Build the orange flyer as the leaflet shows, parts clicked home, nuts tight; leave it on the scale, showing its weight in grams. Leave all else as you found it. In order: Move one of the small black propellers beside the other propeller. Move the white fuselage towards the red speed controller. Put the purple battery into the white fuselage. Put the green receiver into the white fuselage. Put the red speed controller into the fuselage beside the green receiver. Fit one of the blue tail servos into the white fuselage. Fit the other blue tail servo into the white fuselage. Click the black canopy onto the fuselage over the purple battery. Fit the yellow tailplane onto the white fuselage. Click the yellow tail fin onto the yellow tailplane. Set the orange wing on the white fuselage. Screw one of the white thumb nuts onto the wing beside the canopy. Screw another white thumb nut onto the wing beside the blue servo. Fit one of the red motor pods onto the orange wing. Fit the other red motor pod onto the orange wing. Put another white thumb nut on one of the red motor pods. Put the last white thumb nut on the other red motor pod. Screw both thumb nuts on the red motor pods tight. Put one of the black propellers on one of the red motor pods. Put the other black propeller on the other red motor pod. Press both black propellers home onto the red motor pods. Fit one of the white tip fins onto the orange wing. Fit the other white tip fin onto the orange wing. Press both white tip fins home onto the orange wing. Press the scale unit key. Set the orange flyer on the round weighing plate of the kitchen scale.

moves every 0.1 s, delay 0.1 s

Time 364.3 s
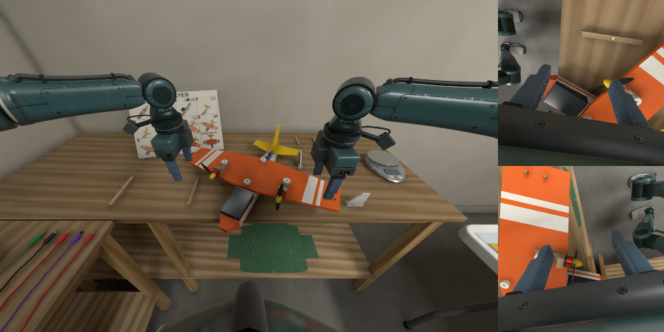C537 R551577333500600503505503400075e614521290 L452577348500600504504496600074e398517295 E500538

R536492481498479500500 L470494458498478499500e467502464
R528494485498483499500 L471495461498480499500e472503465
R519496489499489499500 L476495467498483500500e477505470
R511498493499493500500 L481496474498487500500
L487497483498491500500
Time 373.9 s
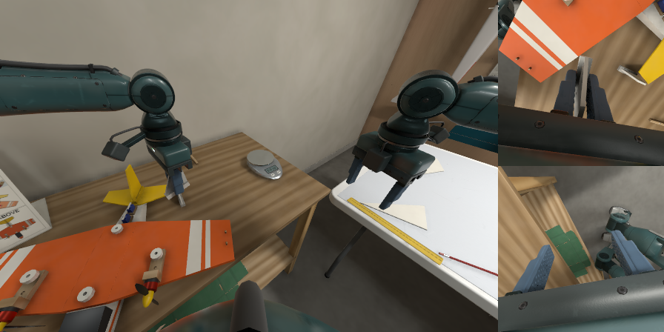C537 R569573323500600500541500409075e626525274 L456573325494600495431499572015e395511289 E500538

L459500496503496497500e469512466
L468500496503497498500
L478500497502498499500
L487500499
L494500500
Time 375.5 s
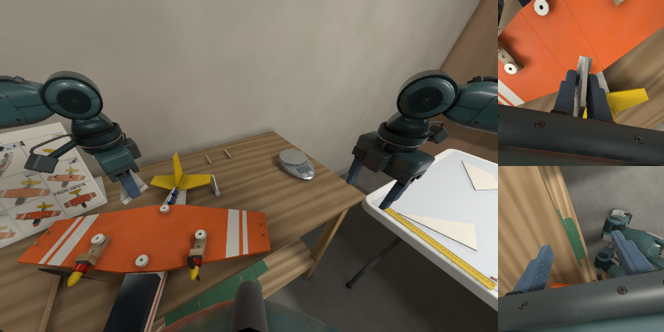C537 R569573323500600500541500409075e629525273 L435573323500600500426500567015e382519276 E500538

B492514526
hold
hold
hold
hold
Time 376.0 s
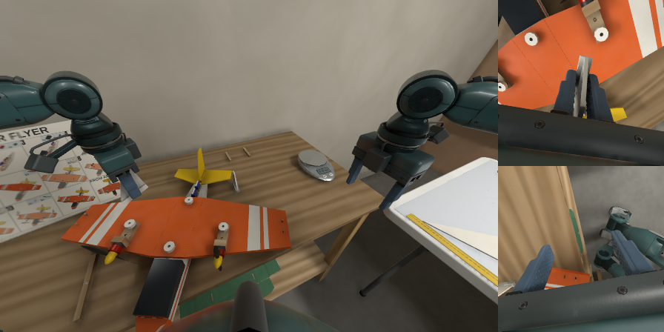C538 R569573323500600500541500409075e626525274 L435573322500600500426499567015e379519272 E500538

hold
hold
hold
R493503504501496499460
R485506509502491498460
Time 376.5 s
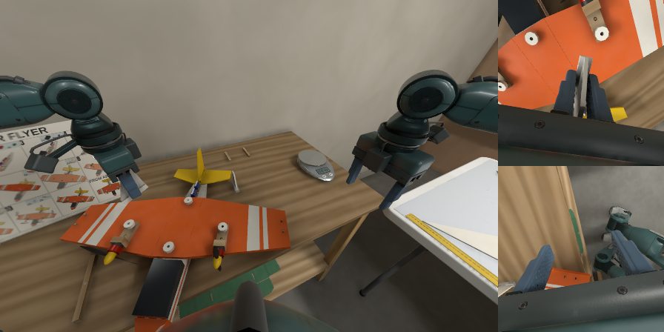C537 R569573323500600500541500409075e626525274 L435573323499600500426499567015e379519273 E500538

R475511516504486496460
R467514521505481495467
R461516525506478494500
R457517527506476494500e465495537
R456518527507475493500e462495535
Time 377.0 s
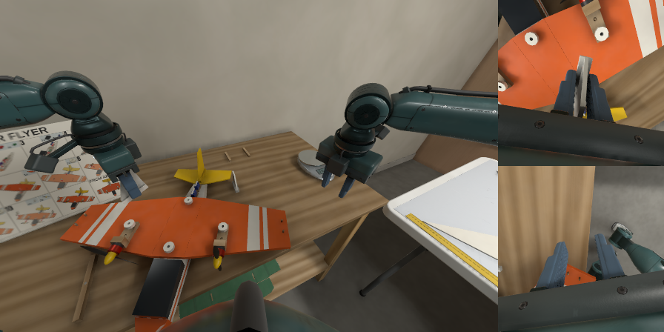C537 R553580333507599509567502426032e616523288 L435573322499600500426499567015e379519273 E500538

R456518527507475493500
R456518527507475494500
R456518528507475495500
R455517528508475497500
R454517528509475499500e467507517
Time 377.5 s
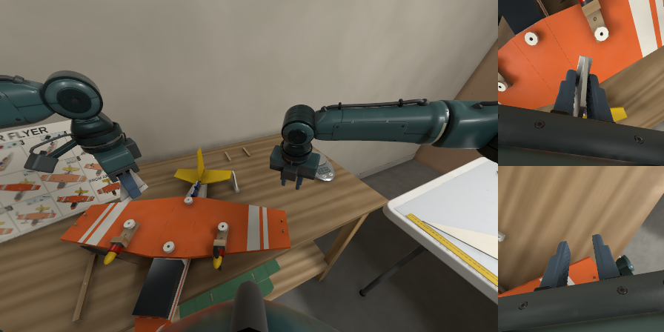C537 R530589347510596525593500464030e596523305 L435573322499600500426499567015e379519272 E500538

R453517528510475500500
R453517528509475500500
R453517527509475500500
R454517527509476500500
R457515525509478500500
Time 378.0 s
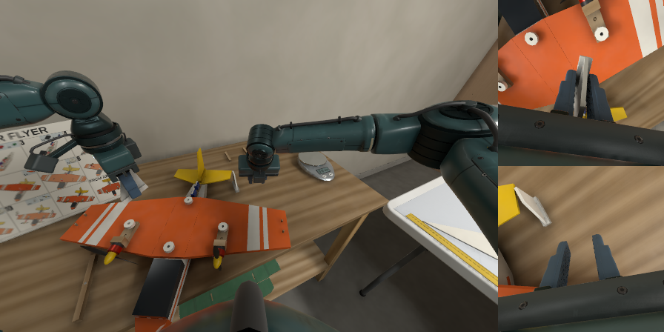C537 R505598360495591541600502508030e578529312 L435573322499600500426499567015e379519272 E500538

R463513521508481501500e476510505
R477513514505487501500e485510503
R489513508503493500500e493508501
R497508504
hold
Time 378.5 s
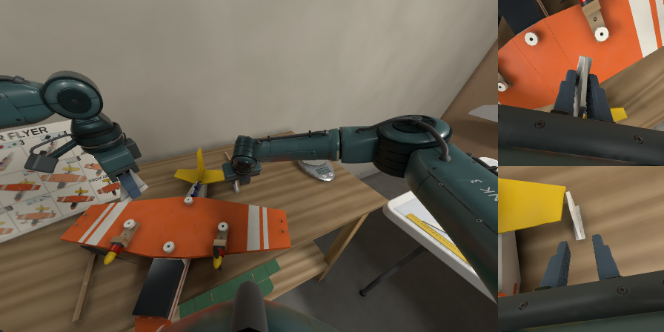C537 R492606368484587547595500532030e567536315 L435573322499600500426499567015e379518272 E500538

hold
R500500500
R500502501
R497508504500500501500
R494515508
R493521511
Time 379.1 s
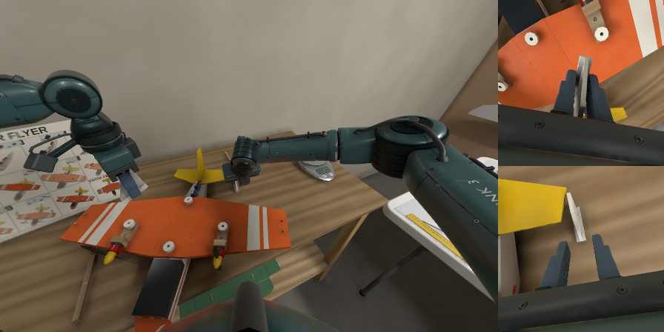C537 R491607369484586548595500532030e566537315 L435573323499600500426499567015e379519273 E500538

R494522513
R495522512
R496520511
R496516509
R498512507
